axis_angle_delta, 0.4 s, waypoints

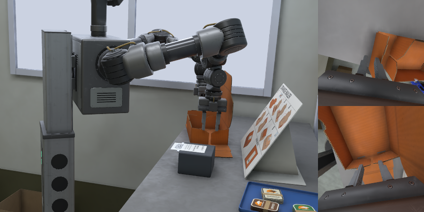R 475 -168 78, -2 1 -100, 93 -38 -2, 42. L 590 149 66, -7 -19 -98, -36 -91 21, 20. Base. Camera -254 -1545 500, 33 92 -22, 94 -33 4

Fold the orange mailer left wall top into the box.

right position: 0.0 -0.1 -1.1; rotation: -0.24 0.96 -0.14 0.6; gripper: 4.5
left position: 0.0 0.3 -2.6; rotation: -0.81 0.34 0.48 3.1; gripper: 2.0
base: 0.0 0.0 0.0
